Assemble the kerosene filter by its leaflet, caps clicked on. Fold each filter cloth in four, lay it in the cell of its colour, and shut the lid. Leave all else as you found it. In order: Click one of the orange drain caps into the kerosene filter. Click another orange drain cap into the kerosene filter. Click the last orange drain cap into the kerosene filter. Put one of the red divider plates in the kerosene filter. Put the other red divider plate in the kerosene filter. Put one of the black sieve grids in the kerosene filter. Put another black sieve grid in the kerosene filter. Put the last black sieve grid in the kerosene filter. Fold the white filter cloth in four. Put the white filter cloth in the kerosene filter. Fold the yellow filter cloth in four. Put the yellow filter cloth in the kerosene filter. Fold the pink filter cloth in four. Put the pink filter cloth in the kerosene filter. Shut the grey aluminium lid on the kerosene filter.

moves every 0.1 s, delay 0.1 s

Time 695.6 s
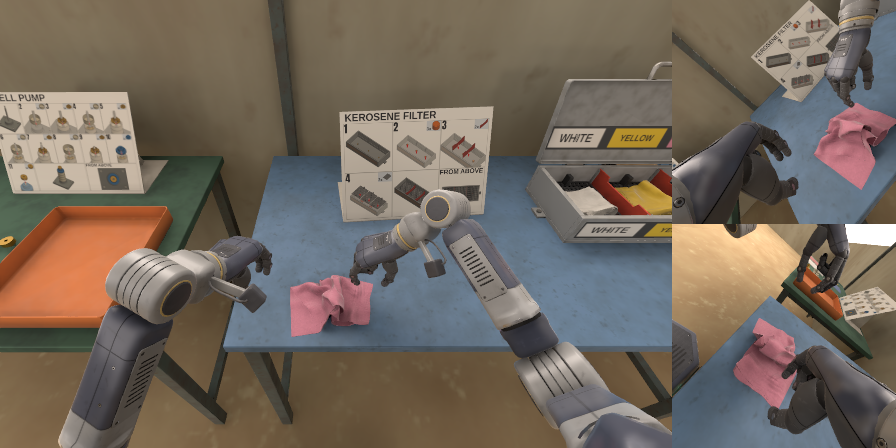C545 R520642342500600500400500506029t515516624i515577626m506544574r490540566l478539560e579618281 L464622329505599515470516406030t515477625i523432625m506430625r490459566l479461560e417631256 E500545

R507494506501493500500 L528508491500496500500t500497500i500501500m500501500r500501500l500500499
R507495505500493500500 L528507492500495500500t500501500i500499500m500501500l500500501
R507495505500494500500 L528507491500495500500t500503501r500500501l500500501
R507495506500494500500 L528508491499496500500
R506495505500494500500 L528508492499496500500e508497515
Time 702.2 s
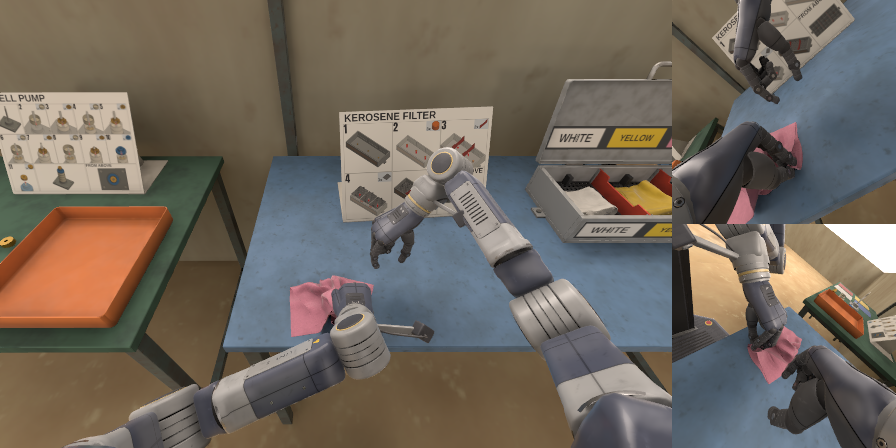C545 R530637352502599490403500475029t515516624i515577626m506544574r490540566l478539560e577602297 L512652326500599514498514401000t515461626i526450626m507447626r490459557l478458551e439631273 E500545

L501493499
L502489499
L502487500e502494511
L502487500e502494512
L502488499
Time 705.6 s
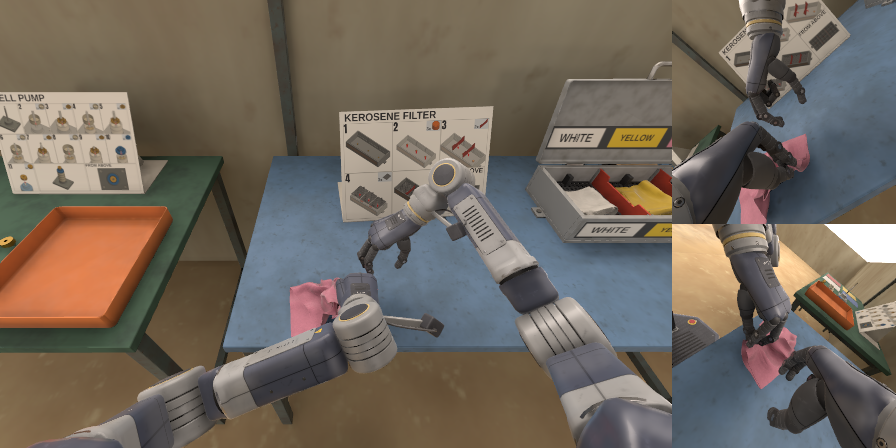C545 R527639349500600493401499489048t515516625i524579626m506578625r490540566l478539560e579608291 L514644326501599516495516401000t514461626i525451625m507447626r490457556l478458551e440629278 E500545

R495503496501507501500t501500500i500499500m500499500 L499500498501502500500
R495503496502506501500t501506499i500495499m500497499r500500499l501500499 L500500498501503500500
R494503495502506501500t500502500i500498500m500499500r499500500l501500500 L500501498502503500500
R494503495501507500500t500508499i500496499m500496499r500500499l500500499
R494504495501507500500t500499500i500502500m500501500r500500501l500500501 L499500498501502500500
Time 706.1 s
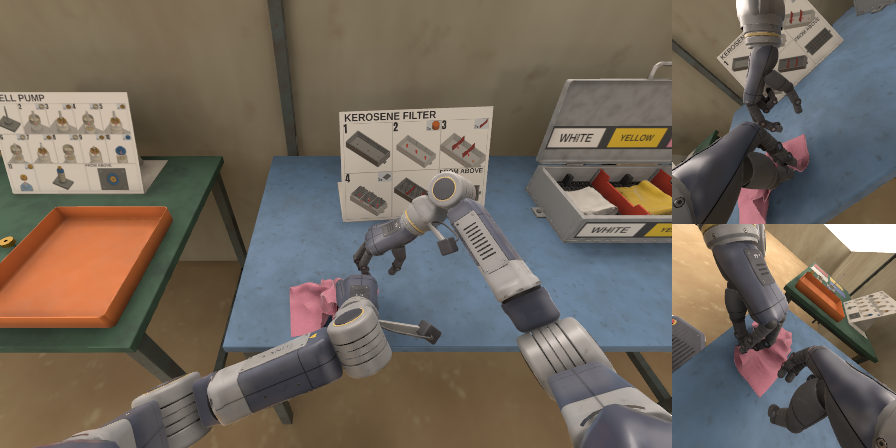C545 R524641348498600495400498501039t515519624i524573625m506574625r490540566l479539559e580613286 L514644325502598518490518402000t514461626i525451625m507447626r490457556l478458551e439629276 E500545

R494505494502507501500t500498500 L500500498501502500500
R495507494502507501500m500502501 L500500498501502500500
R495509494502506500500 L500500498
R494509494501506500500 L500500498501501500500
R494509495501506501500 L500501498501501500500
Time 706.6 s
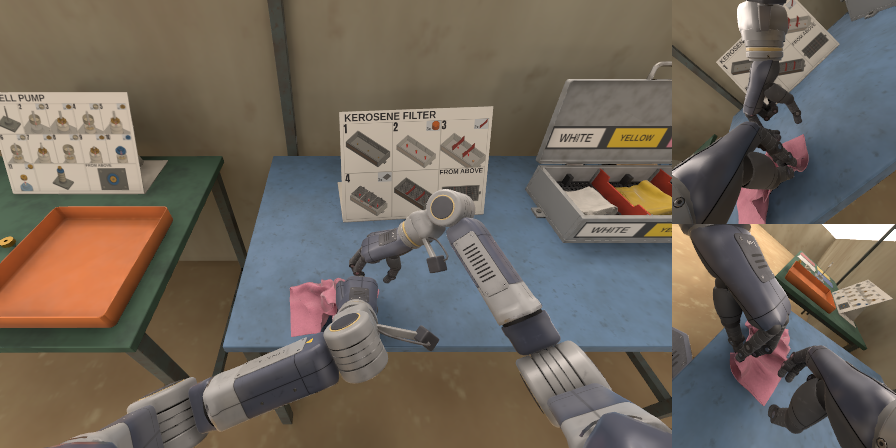C545 R522645345497600498401498514042t515519624i524575625m506575625r490540566l479539560e579619280 L514644325502598520487520403000t514461626i525451625m507447626r490457556l478458551e438630274 E500545

R495508495502505501500
R496506496501505500500 L499500499500501500500
R497503497501503500500
R499502498
R499501498500501500500
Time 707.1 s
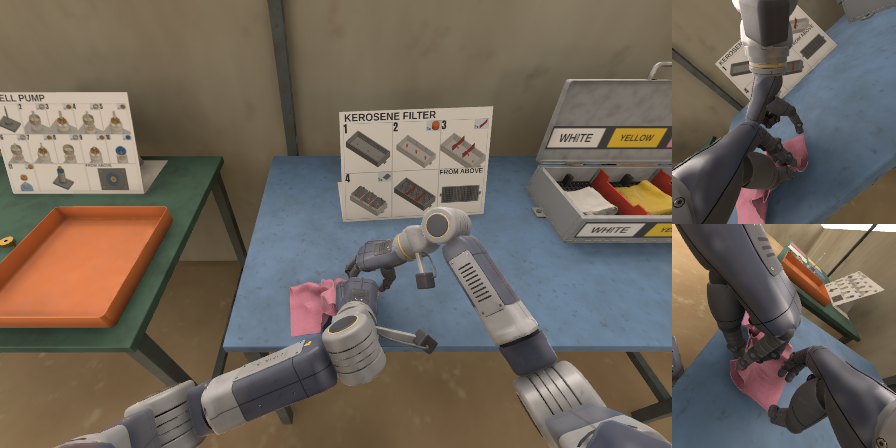C545 R519649344497600501403496523042t515518624i524575625m506575625r490540566l479539560e578623275 L514645325503598520485520403000t514461626i525451625m507447626r490457556l478458551e437630274 E500545

hold
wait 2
R500500499
R501501499
R502503498
R502505498
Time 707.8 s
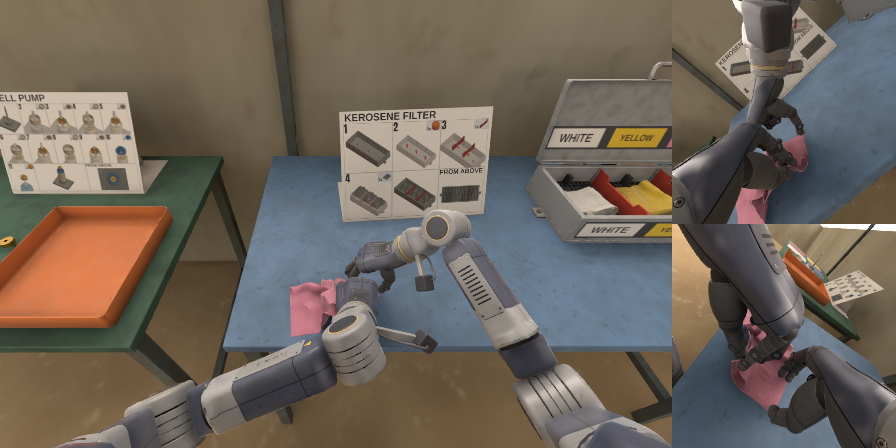C545 R519650343496600501403496524042t515518624i524575625m506575625r490540566l479539560e578624274 L514645325503598520485520403000t514461626i525451625m507447626r490457556l478458551e437630274 E500545

R502506498
R502505498
R501503498
R501502498
hold
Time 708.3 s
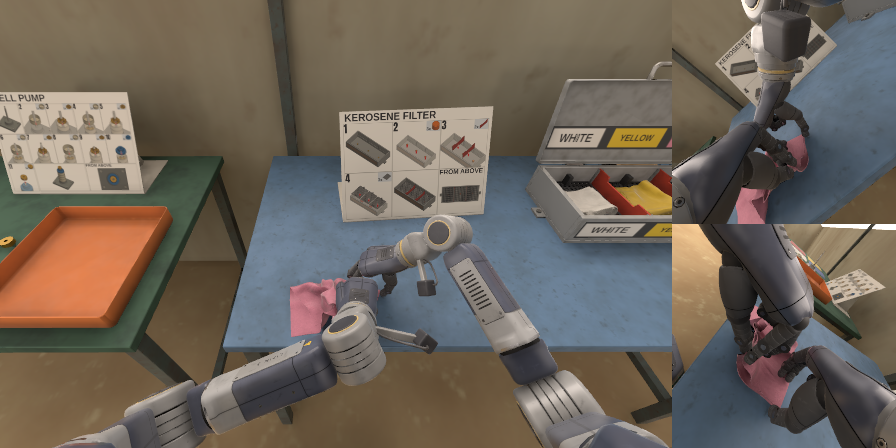C545 R521653343496600501403496524042t515518624i524575625m506575625r490540566l479539560e577625272 L514645325503598520485520403000t514461626i525451625m507447626r490457556l478458551e437630274 E500545

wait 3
R499500499
hold
hold
R499501499t500504500i500497500m500496500
R498501499t500505500i500496500m500495500
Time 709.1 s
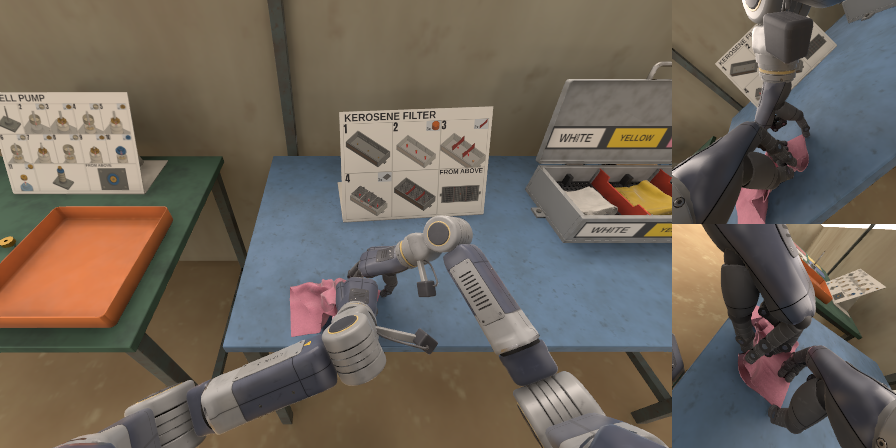C545 R521653343497600501403497524042t515518624i524575625m506575625r490540566l479539560e577625272 L514645325503598520485520403000t514461626i525451625m507447626r490457556l478458551e437630274 E500545

Rm500495500
R497502500t500505500i500496500m500495500e502498501
Ri500496500m500495500
R498502499t500505500i500496500m500495500
R498502499t500505500i500496500m500495500
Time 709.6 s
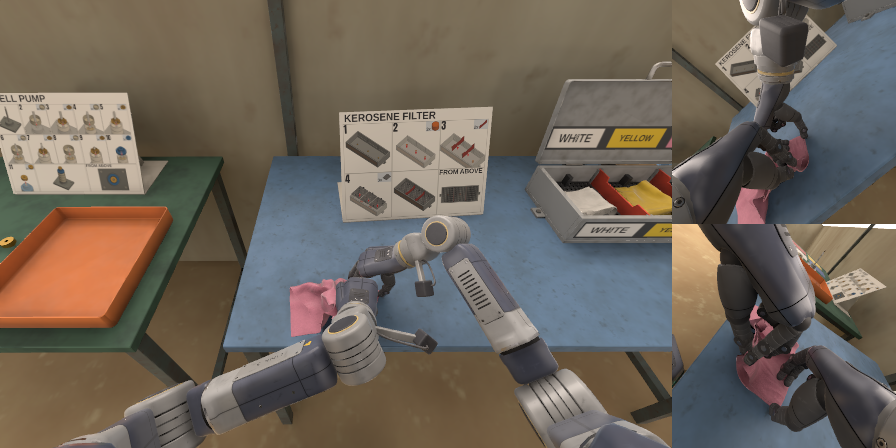C545 R520653343497600501403497524031t515521624i524568625m506567625r490540566l479539560e578624273 L514645325503598520485520403000t514461626i525451625m507447626r490457556l478458551e437631274 E500545

R497502500t500505500i500496500m500495500
R497502500t500506500i500496501m500495500
Rt500507500i500496501m500495500
R498502499t500508500i500495500m500494500
R497502499t500508499i500493499m500494499
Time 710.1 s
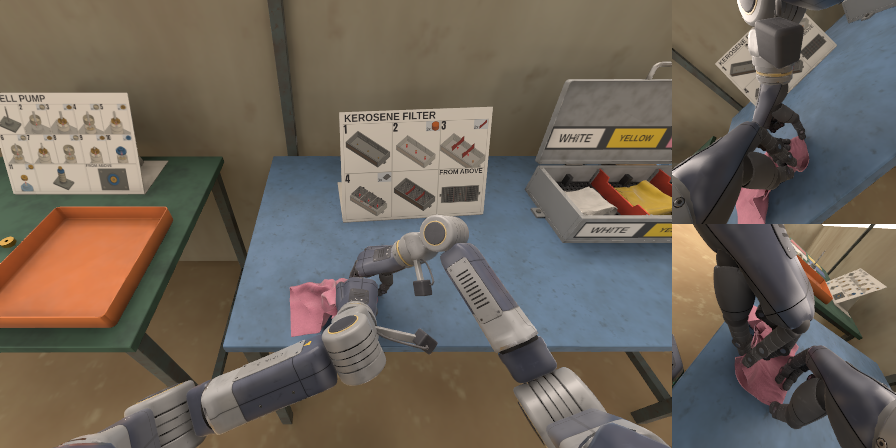C545 R519653343497600501403497524023t515524625i524563626m506560626r490540566l479539560e578624273 L514645325503598520485520403000t514461626i525451625m507447626r490457556l478458551e437631274 E500545

Rt500509499i500493499m500494499
R498502500t500509499i500495500m500494500
R498502500i500496500m500495500
R498502499t500507499i500495500m500495500
Rt501508500i500495500m500494500
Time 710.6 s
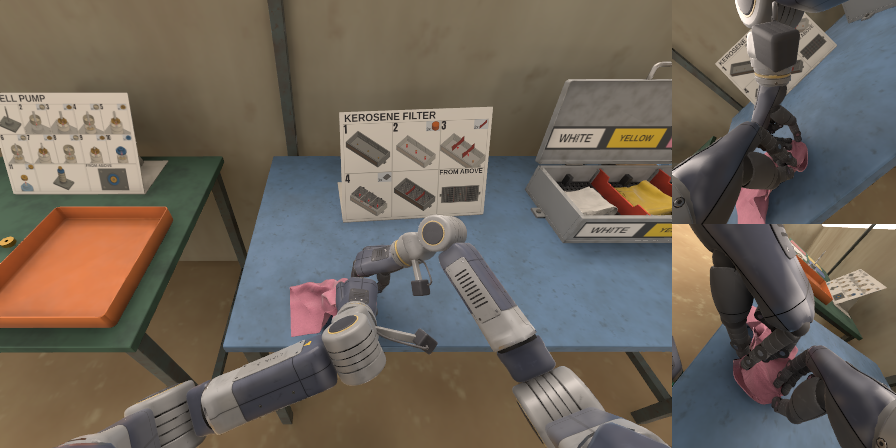C545 R518653343497600501403497524007t514531625i524554626m506552626r490540566l479539560e577624274 L514645325503598520485520403000t514461626i525451625m507447626r490457556l478458551e437631274 E500545

R499502499t501508499i500494499
Rt501506499i499496499m500498499
Rt502515496i498493498m499493497r500500499l500500499
R500502499t502523493i497490497m498490495r500500497l500500497
Rt503527490i496488495m498488493l501500497
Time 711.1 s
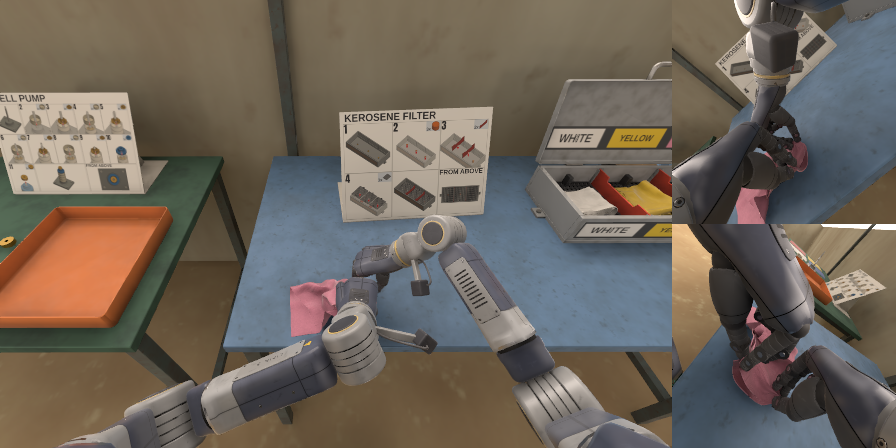C545 R518653343497600501403496524002t514533625i524550626m506548626r490540566l479539560e577624274 L514645325503598520485520403000t514461626i525451625m507447626r490457556l478458551e437631274 E500545

Rt503525491m499490494r500500497
Rr500500497l501501497
Rr500500497
Rr500500497l500500498
Rr500500497l500500498
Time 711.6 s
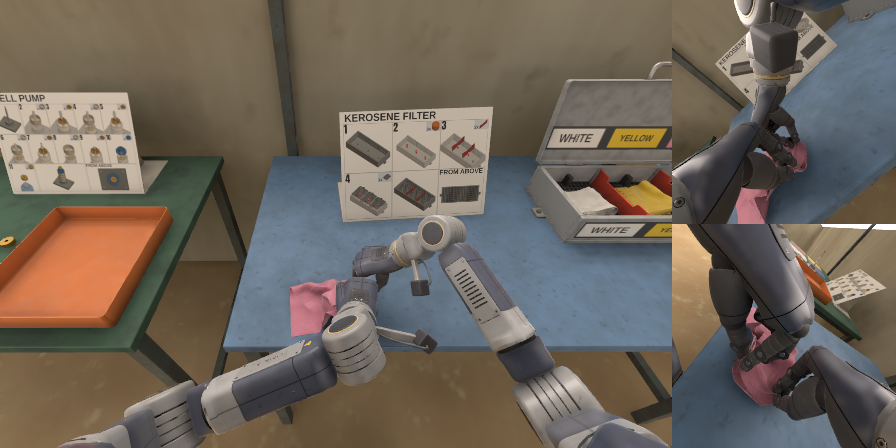C545 R518653343497600501403496524000t514534625i522547624m506546625r490540561l479540555e577624274 L514645325503598520485520403000t514461626i525451625m507447626r490457556l478458551e437631274 E500545

R500501499l500500498
R500500499r500501497l500501498
R501497500l500501498
R501494500
R501491499r499501499l500501499
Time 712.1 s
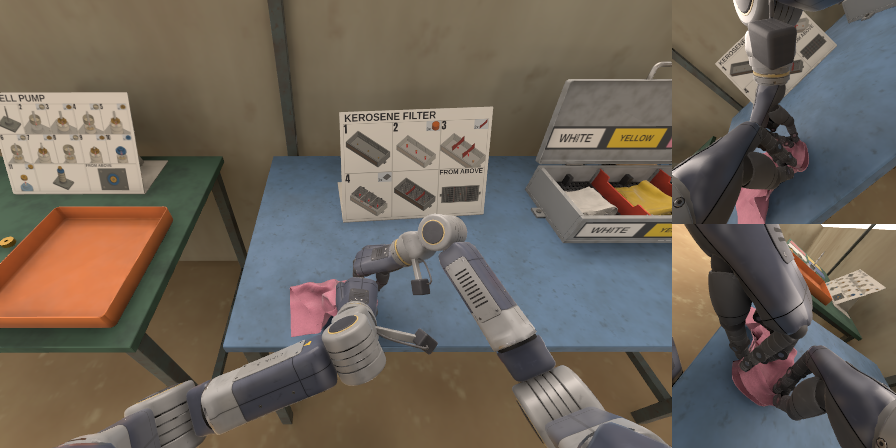C545 R518652343497600501403497524000t514534625i522547624m507546625r490541557l478541552e578624274 L514645325503598520485520403000t514461626i525451625m507447626r490457556l478458551e437630273 E500545

R501490499
R501489500m499494496r500502499
R500489500
R500490500
R500492500
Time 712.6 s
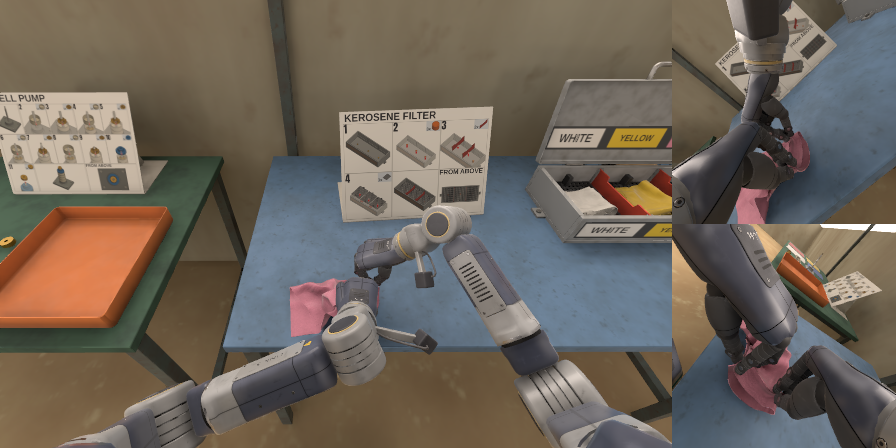C545 R519647344496600501403496524000t513537625i522547624m505543623r490543556l478542551e578623275 L514645325503598520485520403000t514461626i525451625m507447626r490457556l478458551e437630273 E500545

R500495499
R500497499
R500498499
hold
hold
R499497499 L499498499501501500500
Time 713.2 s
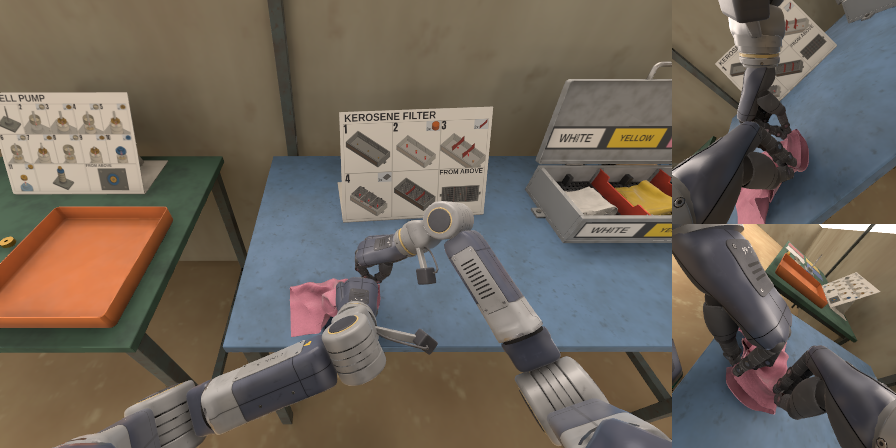C545 R519645344496600501403496524000t513537625i522547624m504543623r490543556l478542551e579622276 L514645325503598520485520403000t514461626i525451625m507447626r490457556l478458551e437630273 E500545

R499495499500501500500 L498495499501502500500
R499491499499502500500 L496491499500503499500
R498488499499503500500 L494487500500505499500
R497483500498504501500 L492482500500507500500e491496506
R497480500498505501500 L490479500500507501500
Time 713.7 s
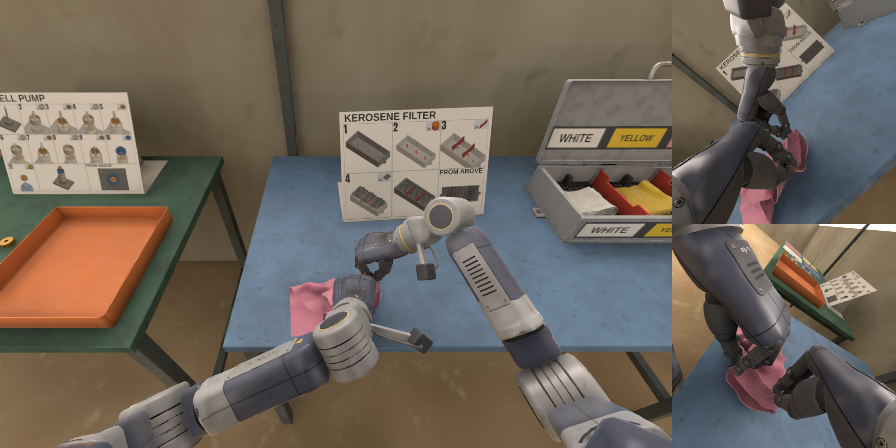C545 R518641344496600500404496527000t513537625i522547624m504543623r490543556l478542551e579621277 L512641325505598521481521404000t514461626i525451625m507447626r490457556l478458551e435631273 E500545

R497479499498506500500 L490479501500508500500
R498479499498507500500 L490479501500508500500
R498481498499507501500 L491480501500508500500
R498483497500508501500 L491482501501509500500
R498484497500508501500 L491484501501509500500
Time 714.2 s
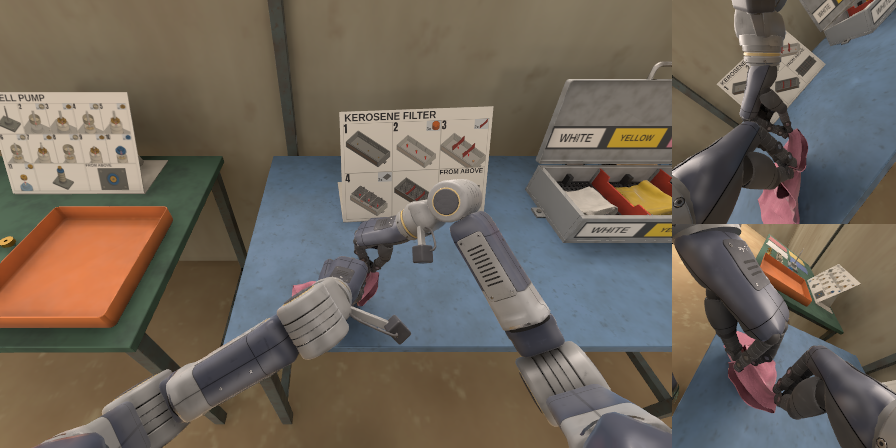C545 R517631343494600497408496538000t513537625i522547624m504543623r490543556l478542551e579618281 L508630326507598520466521408000t513461626i525451625m507447626r490457556l478458551e430628276 E500545

R498485498500508501500e503496503 L491484501501508500500
R498485498500508501500 L492484502501508500500
R498485497500508501500 L492485502501508500500
R498485497500509500500 L492485502501509500500e488491507
R498485497500509500500 L492485502501509500500
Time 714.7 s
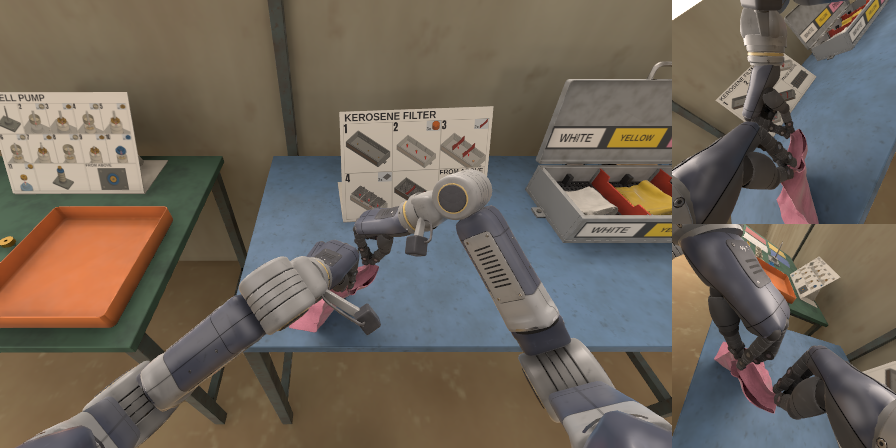C545 R516623343492600498414494551000t513537625i522547624m504543623r490543556l478542551e580617281 L504622327510597520453522414000t513461626i525451625m507447626r490457556l478458551e425625278 E500545

R497485497500508501500 L491485502501508501500
R497485497500508501500 L492484501501508501500
R498486497500508501500 L492484501501509500500
R499486497500508501500 L492485502501509500500t504477492
R498485497501509501500 L492485502501508500500
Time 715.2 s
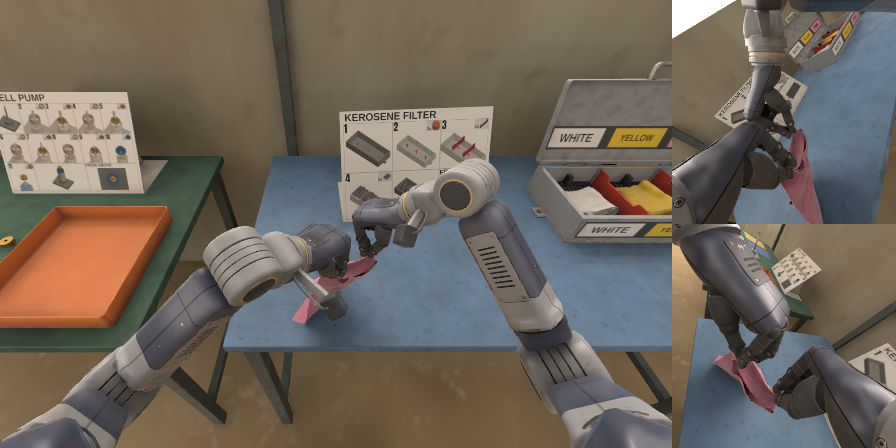C545 R515614342491600499424493565000t513537625i522547624m504543623r490543556l478542551e580616284 L499613329513597520438524425000t513461626i525451625m507447626r490457556l478458551e419620282 E500545

R498485497501509501500 L492485502501508500500
R498486497501508501500 L493486503501508500500
R498487497501508501500 L494487503501508501500
R498487497501508501500 L494487504501508501500
R498487497501508501500 L495487504502508501500
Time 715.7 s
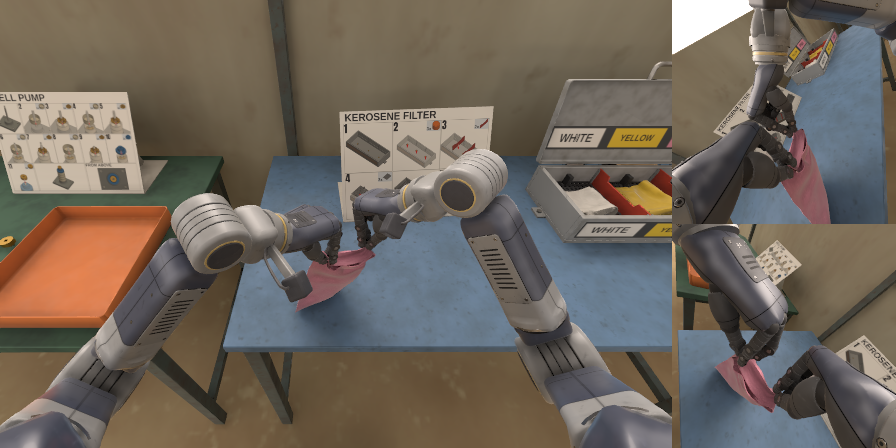C545 R514607341489599503436491577000t513537625i522547624m504543623r490543556l478542551e579614286 L496606331515597520427525436000t513460626i525451625m507447626r490457556l478458551e415616285 E500545

R498488497501508501500 L495487504502508501500
R497488496501508501500 L495487503501508501500
R498487496501509501500 L495487503501508500500e492488506
R498487497501509501500 L495487503502508500500e493488505
R498488497501508501500 L495487504502508501500
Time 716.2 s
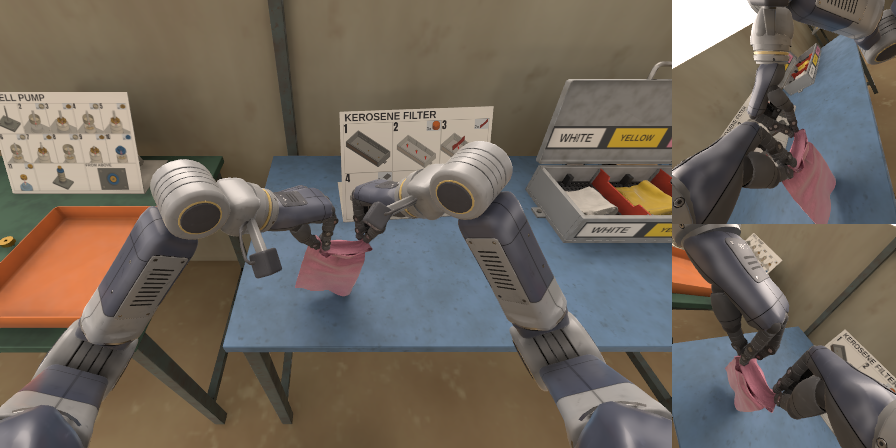C545 R512600340487599506450488586000t513537625i522547624m504543623r490543556l478542551e578611290 L493599333517596520418525449000t513460626i525451625m507447626r490457556l478458551e412610289 E500545

R498488497501508501500 L495487504501508501500
R498487497501508501500e498491509 L495487504501508501500
R498487497501508502500e498490509 L495487504502508501500
R498488497501508501500 L495487504502508501500
R498488496501508501500 L495488503501507501500
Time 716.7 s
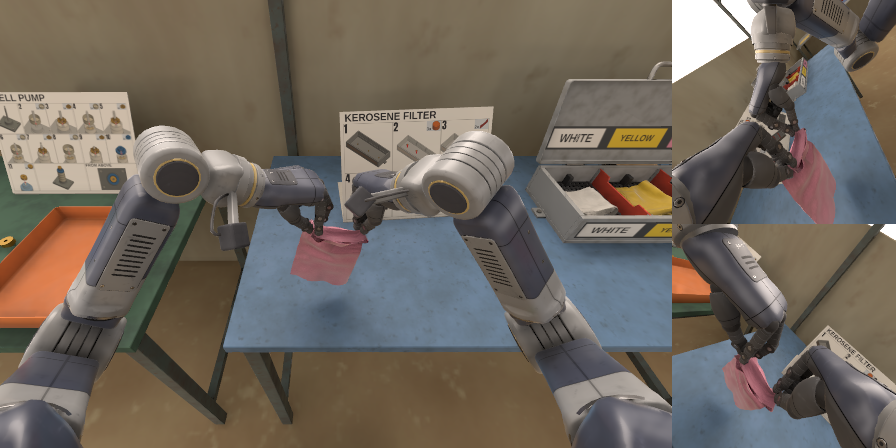C545 R511593339486598510464485592000t513538625i522547624m504543623r490543556l478542551e576606294 L490592336519596520411525463000t513460626i525451625m507447626r490457556l478458551e410604293 E500545

R498490497501507501500 L495489502501506500500
R498492497501505501500 L497492501501505500500
R499494498501503500500 L499494501501504501500
R500497498500502500500 L500496500
Ri499496498m501497497 L500498499500501500500
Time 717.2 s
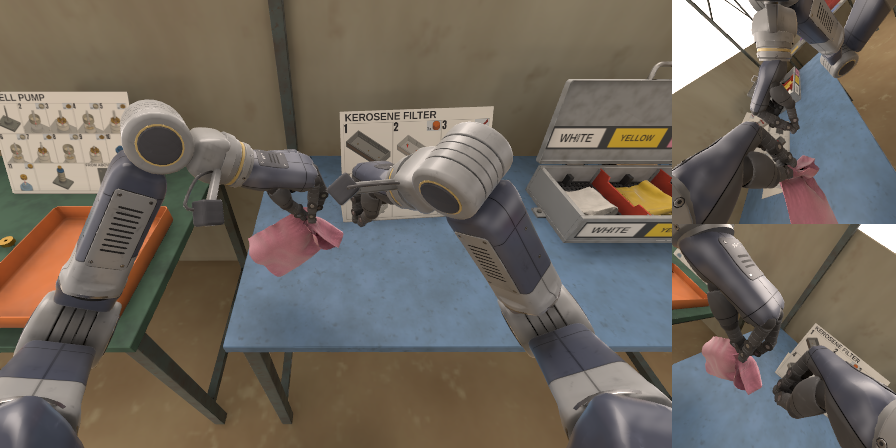C545 R510589338486598514475483595000t513539624i521545624m504544624r490543556l478542551e574603298 L488587338520596520407525474000t513460626i525451625m507447626r490457556l478458551e410600295 E500545

R500499499
hold
Rt503512496i501499500m500499499r499501498l500501498
Rt501503499i502504501m500503501
Ri502504501m500503501r500500501l500500501
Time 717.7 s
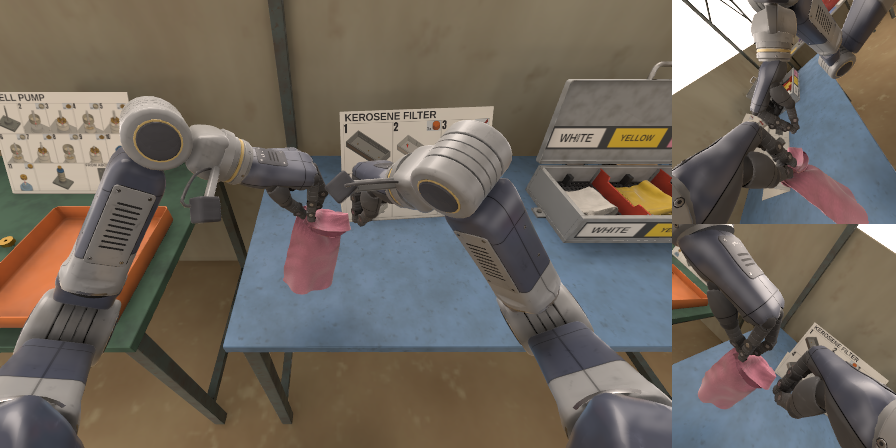C545 R510588338486598513476483596000t514539624i522545624m506546624r490543555l478542551e573602298 L488586338520596519407525474000t513460626i525451625m507447626r490457556l478458551e409600295 E500545

Rr500499504l501498503
Rl501498504
Rr500499503
Rr500499502
Rl501500501
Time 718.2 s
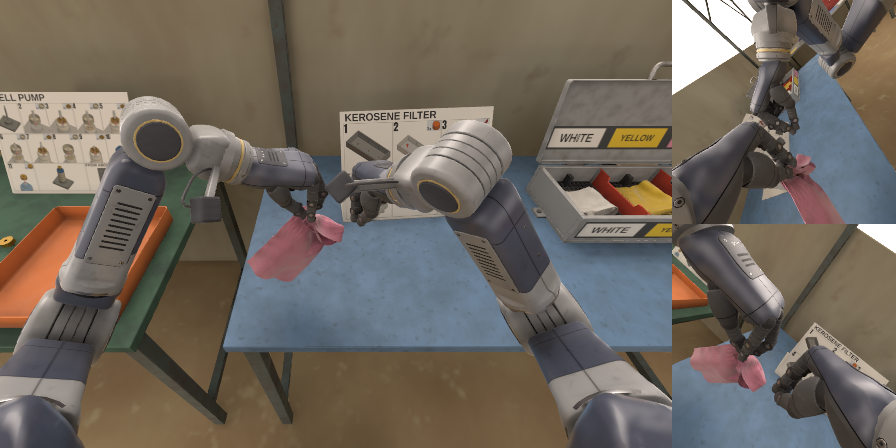C545 R510588338486598513476483596000t514539624i523547625m506549624r490542559l478541553e573602298 L488586338520596519407525474000t513460626i525451625m507447626r490457556l478458551e409600295 E500545

hold
Rr500500501
hold
Rm500499500
hold
